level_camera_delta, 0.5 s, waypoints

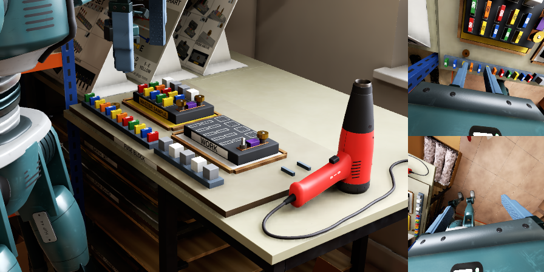R -77 242 844, 0 100 0, -26 0 -96, 110. L -216 560 1772, -1 100 -1, 57 0 -82, 37. Base. Camera 1491, 0 40 92, 100 -1 0

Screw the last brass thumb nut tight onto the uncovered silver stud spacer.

R500500500 L469582524500499500500 B500500500
